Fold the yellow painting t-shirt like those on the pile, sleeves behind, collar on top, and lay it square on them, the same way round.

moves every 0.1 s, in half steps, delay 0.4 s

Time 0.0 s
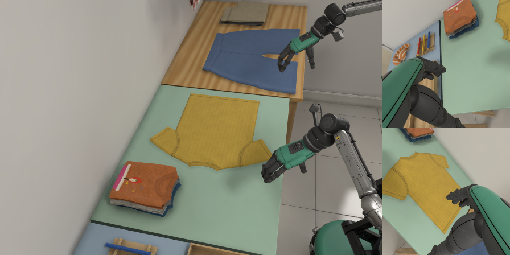C542 R585688539501600500400501494096t515488623i521606624m504606625r487607622l472604602e692635550 L554706429500600500600500507096t515512623i521394624m504394625r487393622l472396602e604680352

hold
B502497497
B506488490
B513475479
B519462469
L495502514 B524452460
B527444455
B529440451
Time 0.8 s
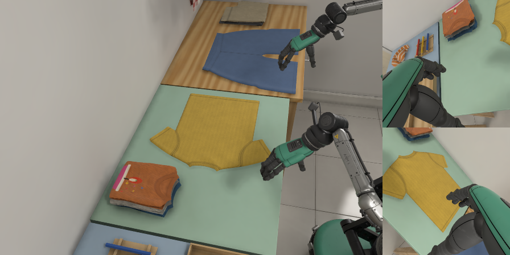C542 R586687544501600501400501496096t515488623i521606624m504606625r487607622l472604602e693635554 L552706435500600500600500505096t515512623i521394624m504394625r487393622l472396602e599680358

R503498500 B528440450
B527443452
B525448457
B522456464
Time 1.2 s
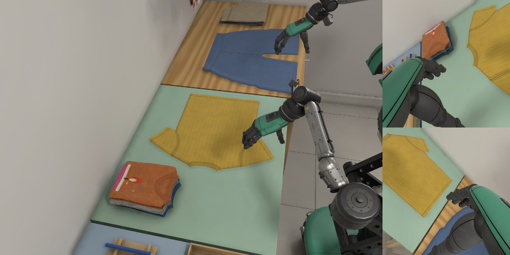C542 R588688582501600500401501510096t515488623i521606624m504606625r487607622l472604602e695635572 L540707479500600500600500491096t515512623i521394624m504394625r487393622l472396602e579680390

B516467472
B510480483
hold
hold
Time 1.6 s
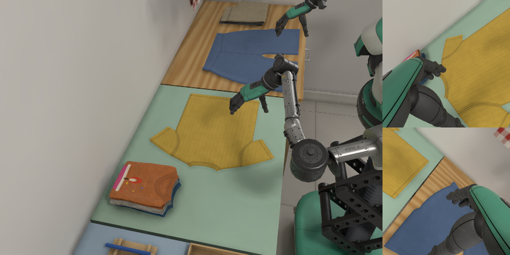C542 R595689612501600499402501522096t515488623i521606624m504606625r487607622l472604602e701635590 L535707515500600499598500479096t515512623i521394624m504394625r487393622l472396602e563680423

hold
hold
hold
hold
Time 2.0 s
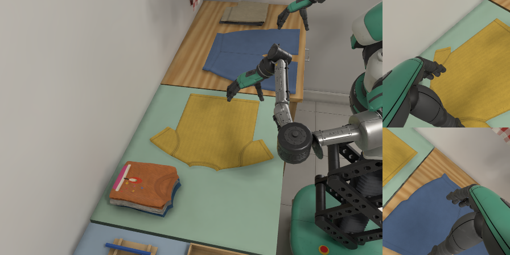C542 R597688615501600500403501524096t515488623i521606624m504606625r487607622l472604602e702635594 L535706520500600500597500477096t515512623i521394624m504394625r487393622l472396602e559680432

hold
hold
hold
E512500
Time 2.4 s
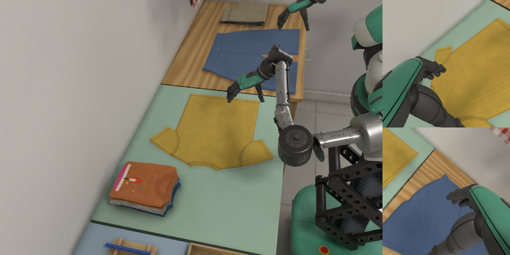C542 R597688616501600500403501524096t515488623i521606624m504606625r487607622l472604602e702635594 L535706520500600500597500477096t515512623i521394624m504394625r487393622l472396602e559680431

E538501
E572503
E602504
E618504
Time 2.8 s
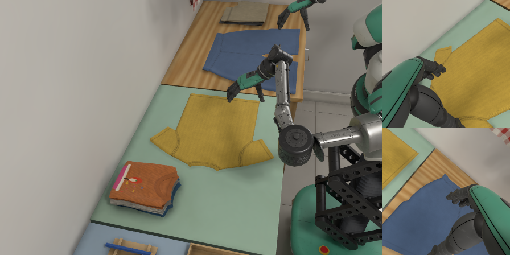C542 R597688616501600500403501524096t515488623i521606624m504606625r487607622l472604602e702635594 L535706520500600500597500477096t515512623i521394624m504394625r487393622l472396602e559680432

E615504
E592503
hold
hold
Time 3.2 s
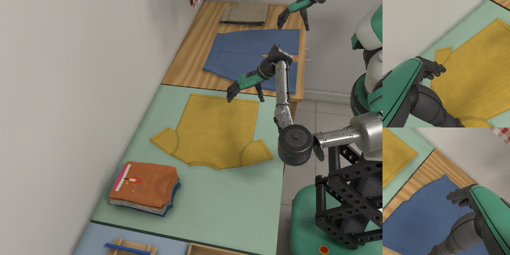C542 R597688616501600500403501524096t515488623i521606624m504606625r487607622l472604602e702635594 L535706520500600500597500477096t515512623i521394624m504394625r487393622l472396602e559680432

hold
hold
hold
hold
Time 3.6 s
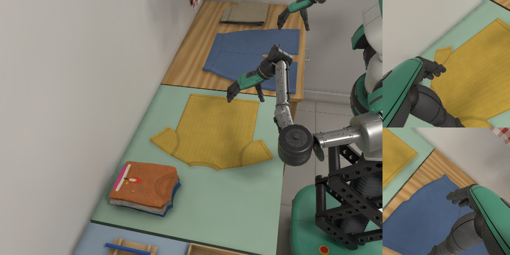C542 R597688616501600500403501524096t515488623i521606624m504606625r487607622l472604602e702635594 L535706520500600500597500477096t515512623i521394624m504394625r487393622l472396602e559680432

hold
R489504490500496500500t500504501i500497501m500496500r500496500l500497502 L505504495500502500500t500497501i500503501m500504500r500504500l500503502
R479508480500492500500t500509501i500491501m500491500r500491500l500493504 L509508487t500491501i500509501m500509500r500510500l500507504
R470512470500490500500t500511501i500489501m500488500r500488500l500491504 L514512482500504500500t500488501i500511501m500512500r500512500l500509504
R465516467500488500500t500513500i500488500m500488500r500488500l501491504 L515514478500506500500t500488500i500512500m500512500r500512500l501509504
R460520460500484500500t500512500i500489500m500488500r500488500l501492503 L519518477500506500500t500489500i500511500m500512500r500512500l501508503
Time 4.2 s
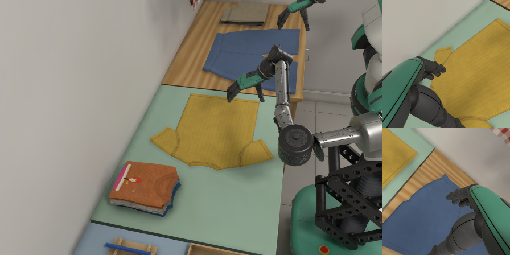C542 R595689615501600500402501522096t515490624i521604625m504604625r488604622l472603603e702635595 L536707519500600500597500477096t515510624i521396625m504396625r488396622l472397603e559680431

R455526458500482502500t500512500i500489500m500488500r500488500l500491502 L521522474500506500500t500488500i500511500m500512500r500512500l500509502
R452532454500482502500t500513500i500489500m500488500r500488500l500488501 L524526473500508500500t500487500i500511500m500512500r500512500l500512501
R450536455500482502500t500512500i500489500m500488500r500488500l500487500 L523528470500508498500t500488500i500511500m500512500r500512500l500513500
R447542453500480500500t500510500i500489500m500489500r500490500l500489500 L523532470500508498500t500490500i500511500m500511500r500507500l500511500
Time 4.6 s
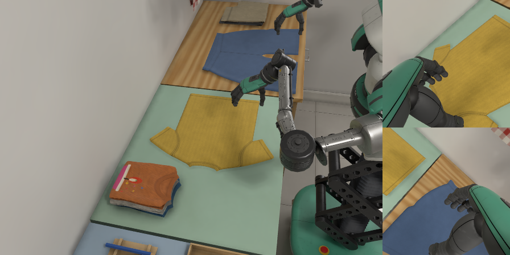C542 R589692609501600500401501514070t515505624i521589626m504590625r488590622l473592608e696636600 L538710516500600500596500474071t515496624i521411626m504410625r488410622l473408608e561682426

R447546451500480500500t500505499i500496499m500498499r500495500l500495500 L523536470500508500500t500498500i500505500m500505500r500505500l500505500
R447552451500478500500t500499500i500498500m500499500 L524538472500508500500t500498500i500504500m500503500r500503500l500502500
R449556453500478502500t500499500i500499500r500499500l500499500 L524540472500508500500t500501500l500501500
R452562456500478502500t501509499i500493500m500496500 L522542474500508500500t500495499i500504499m500502499
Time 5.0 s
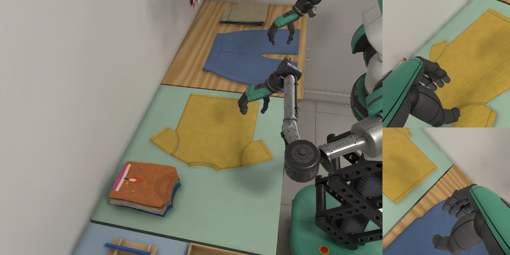C542 R579699600501600500400501501041t515519624i521575626m504574625r488575622l473576609e686640608 L543715510500600500595500469041t515482625i521425626m504426625r488425622l473424609e563685418

R453566458500480502500t500501500i500498500m500498500 L522546474500508500500t500498500i500501500m500501500
R456568461500480502500t500505499i500497499m500498499 L519546477500506498500t500497500i500501500e519508467
R459568465498482500500t499498501i500502500m500499500 L518546479500506498500t500499500i500498500
R463568466500482500500 L516544482500506500500i500499500
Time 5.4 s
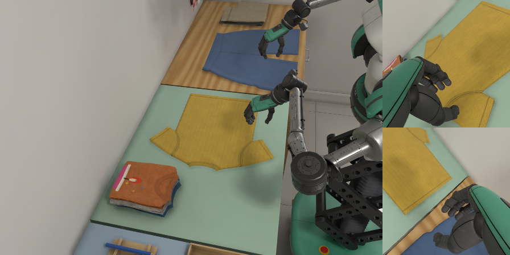C542 R568712589501600500401501484032t516524624i521569625m504572625r488572622l472574609e673654617 L548725504499600500593501463034t515479624i521430625m504429625r488428622l472426609e567689410

R465568467500482500500m500500501 L515546484500506500500
R471564472500484502500t500499500 L511544487502506500500
R474562478500484502500 L509542487t500501500
R479560482500486502500 L508540490500504500500
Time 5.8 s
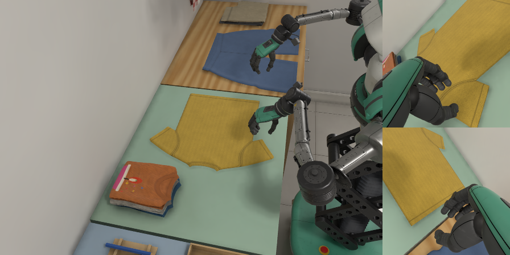C542 R559726582501600500404501471033t515523625i521571625m504571625r488572622l472574609e662682619 L552734500500600500591500459033t515477624i521429625m504429625r488428622l472426609e571691404

R482558484500488500500 L508540492
R487556487500490500500 L507538494500502500500
R487552491500492502500 L505534497500502500500
R492546494500494502500 L503528497
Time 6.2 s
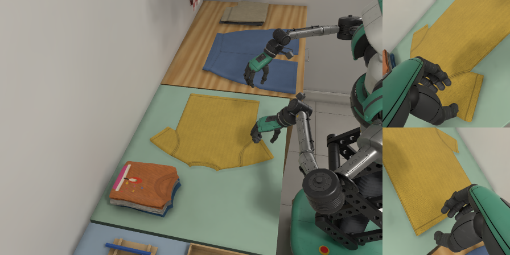C542 R554739578500600500408500461034t515522624i521571625m504571626r488572622l472574609e656694616 L553743497500600500590500456034t515478624i521429625m504429625r488428622l472426609e575694401

R495536495500494500500 L503522497500502500500
R497520497 L501512498
R498508499
hold
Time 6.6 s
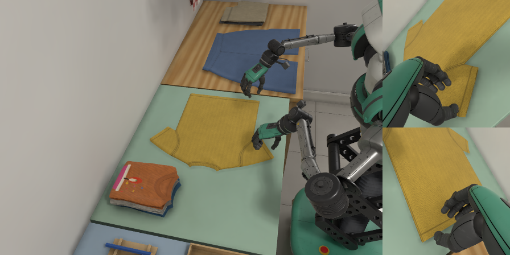C542 R552749576500600500410500456034t515522624i521571625m504571626r488572622l472574609e653700613 L555750496500600500589500454034t515478624i521429625m504429625r488428622l472426609e576696400

hold
hold
hold
L500500500
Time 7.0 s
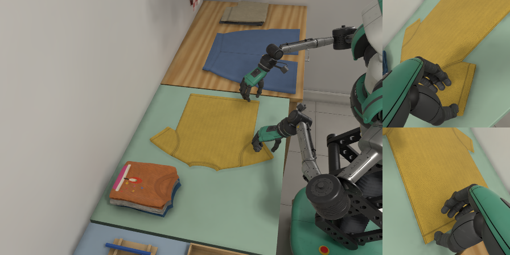C542 R552751576500600500411500455034t515522624i521571625m504571626r488572622l472574609e653702612 L555751496500600500589500454034t515478624i521429625m504429625r488428622l472426609e577696399

R500506500 L500506500
R500512500 L500514500
R502516500 L500518498
R502516500 L500518498
R501516498 L500516498
R500516498 L500516500
R500512500 L500512500
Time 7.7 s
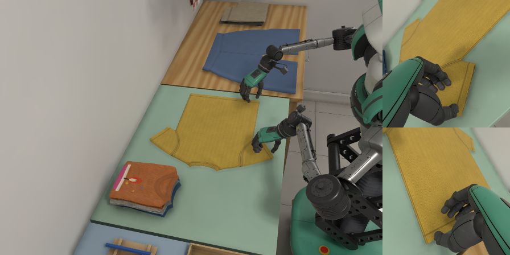C542 R552753576500600500411500455034t515522624i521571625m504571626r488572622l472574609e653702612 L554753496500600500589500454034t515478624i521429625m504429625r488428622l472426609e577697399

R500508502 L500508500
R500504500 L500504500
R500504500 L500504500
R500506500 L500506500
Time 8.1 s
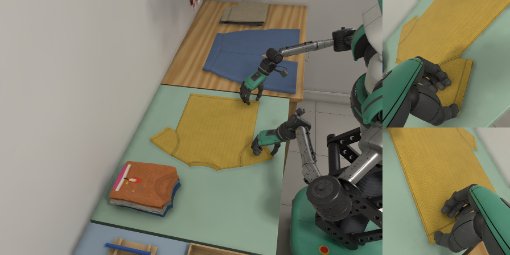C542 R552756575500600500411500455034t515522624i521571625m504571626r488572622l472574609e653703611 L554756496500600500589500454034t515478624i521429625m504429625r488428622l472426609e578698399

R500506500 L500506500m500499500
Lm500499500
hold
Lt499499500
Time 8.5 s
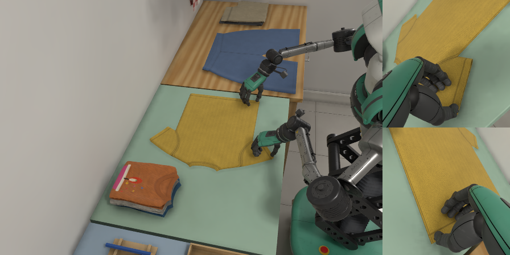C542 R552757575500600500411500455034t515522624i521571625m504571626r488572622l472574609e653704611 L554757496500600500589500454034t515478624i521429625m504429625r488428622l472426609e578699399

hold
Rm500501499
R500502500i500501500 Li500499500
R500504500 L500506500
Lt500500501m500499501
R500506500m500500501
Rt501500500 L500504498500500500500
L500506498i501499500
Lm499499500
Li501500500
Li500501500
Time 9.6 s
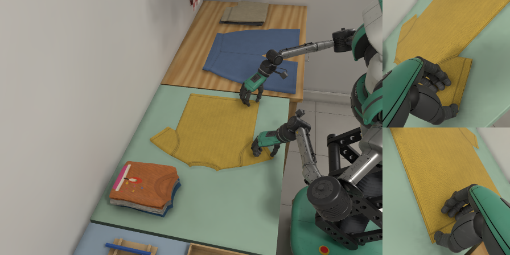C542 R552757575500600500411500455034t515522624i521571625m504571625r488572622l472574609e653704611 L554757496500600500589500454034t515477625i521428625m504429626r488428622l472426609e578699399

Lt500501499m500499500
hold
Rt501502500i500498500m500497500r500497500l500497500 Lt500496499i499502500m501502500r500503500l500503500
R498506499t500505500i500496500m500495500r500495500l500495500 L498506500t500496500i499504500m500504500r500505500l500505500
R495506497i500496500m500495500r500495500l500495500 L496506501i500504500m500504500r500505500l500505500
R495506497t500505500i500496500m500495500r500495500l500495500 L494506501t500497500i500505500m500504500r500505500l500505500
R493506498t500505500i500496500m500495500r500495500l500495500 L492506502t500497500i500505500m500504500r500505500l500505500
Ri500496500m500495500r500495500l500495500 L492506502t500496500i500505500m500504500r500505500l500505500
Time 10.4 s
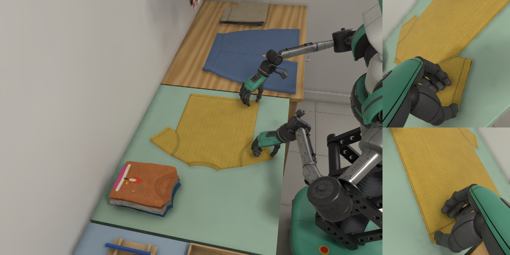C542 R552757575500600500411500455029t515524624i521569625m504568625r488568622l472570609e653704611 L554757496500600500589500454029t515475624i521431625m504431625r488431622l472430609e578699399

R493508498t501505500i500496500m500495500r500495500l500495500 L494506501i500505500m500504500r500505500l500505500
Rt501505500i500496500m500495500r500495500l500495500 L494506501t500496500i500505500m500504500r500505500l500505500
R495506497t500505500i500496500m500495500r500495500l500495500 L494506501t500496500i500505500m500504500r500505500l500505500
R495506497t500505500i500496500m500495500r500495500l500495500 L492506502t500495500i500506500m500504500r500505500l500505500
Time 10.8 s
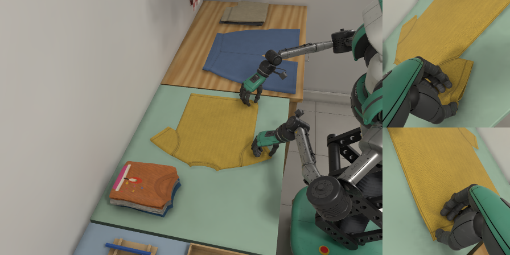C542 R551757575500600500411500455020t514528624i521563625m504563625r488562622l472564609e652705610 L553757497500600500589500454022t515473624i521436625m504436625r488438622l472436609e578699400

R493508498t500506500i500496500m500494500r500494500l501495500 L492506502t500495500i500506500m500504500r500505500l500505500
R495508497t500506500i500496501m500494500r500494500l501495500 L494506501t500495500i500506500m500504500r500505500l500505500
R495508497t500506500i500496501m500494500r500494500l500495500 L494506501t501495500i500506500m500504501r500505500l501505500
Rt501507500i500495500m500494500r500494500l500495500 Lt501494500i500507499m500504500r500506500l501505500
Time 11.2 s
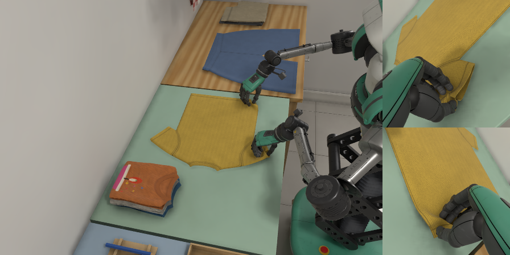C542 R549757574500600500411500455009t515533625i521558625m504557626r488556622l472557609e651706610 L552757497500600500589500454013t514469624i521442626m504441625r488444622l472443609e578699400

Rt501507499i500494499m500494499l500495500 Lt500494500i500507498m500505500r500505500l500505500
R500508502t501504499i500493499 Lt500494500m500505500l500503500
R500508502t502516495i500492497m500495497 Lt500498499m500505500
Rt503528489i499486494m501492495 Lt500495499i500502500m500501500
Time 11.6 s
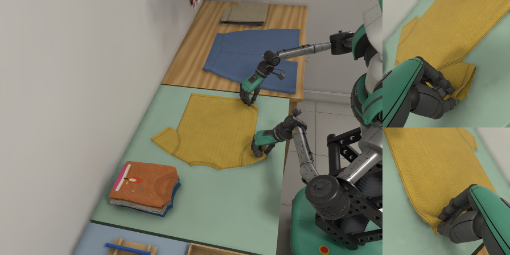C542 R549757574500600500411500455001t514537626i521554626m504552626r487549622l472552609e650706609 L551757498500600500589500454003t515465625i521448626m504446625r488450622l472448609e577699401

Rt504537483i498483492m501489494 L500508498t502484495i499508497m501503498
L500508498t503473490i498513495m501505497
Ri497483492 Lt504466484i497517492m501507496
Lm500507496
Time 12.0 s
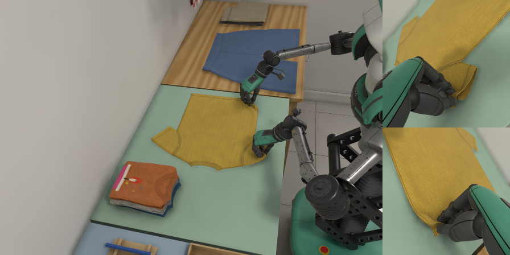C542 R548757574500600500411500455000t514536626i522550625m504551626r487547622l472548609e650706609 L551757498500600500589500454000t515464625i522450626m504451626r488453622l472451609e577699401

hold
Lt504469485i496517492
hold
hold
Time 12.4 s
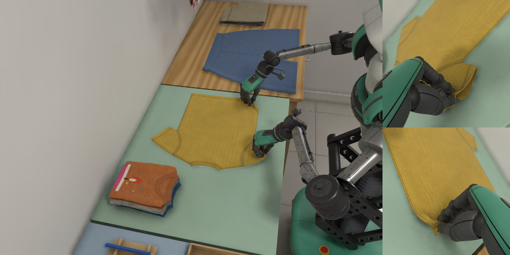C542 R549757574500600500411500455000t514537626i523552626m501551626r487547622l472548609e650706609 L551757498500600500589500454000t514461624i523451625m504451625r488453622l472451609e577699401

Li497518492
hold
R500504500502502500500 L498500499
R500500500502504500500 L498492499500496500500
R498496500500508498500 L496484499
R499492502500508500500 L496476501500496500500
R499488502500510500500 L494470501500496500500
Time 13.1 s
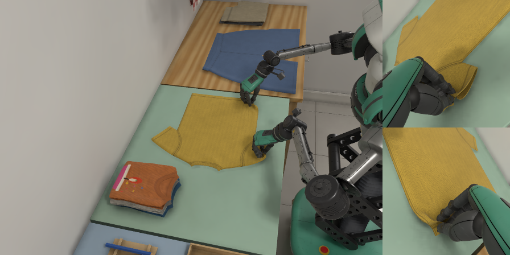C542 R549757574500600500410500455000t514537626i523552626m501551626r487547622l472548609e650706609 L551757498500600500589500454000t513460624i522450626m503450625r488453622l472451609e577699401

R499488502500510500500 L490468502500494500500
R496486501500510500500 L486468503500494500500
R494486501500510500500 L483468504498494499500
R492484502500512500500 L479466505498494500500
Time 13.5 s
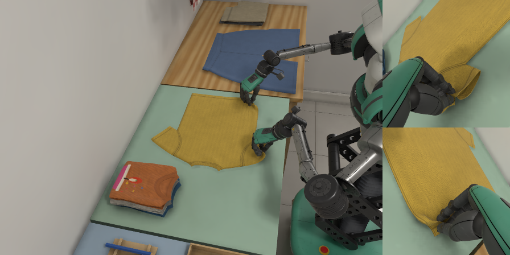C542 R548756574500600501408500460000t514537626i523552626m501551626r487547622l472548609e650706609 L550753498500600500590500457000t513460624i522450626m503450625r488453622l472451609e576698401

R491486504500514500500 L475466506500494500500
R491486504500514500500 L469466508500494500500
R488486503500514500500 L463468509500494500500
R484486504500514500500 L457468510500494500500e482484519
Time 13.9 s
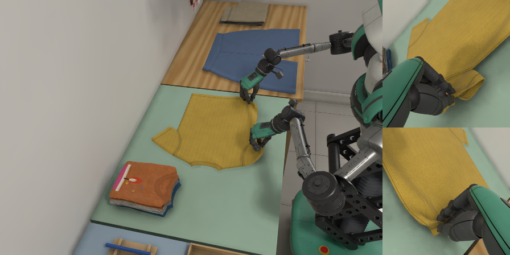C542 R547753574500600500405500469000t514537626i523552626m501551626r487547622l472548609e649706609 L546745499500600500592500461000t513460624i522450626m503450625r488453622l472451609e574697403

R485486506500514500500 L455472511500492500500e482484519
R483488506500514500500 L449474512500492500500e483486523
R483490506500516500500 L448480513500492500500
R481492507500516500500 L444484514500492500500
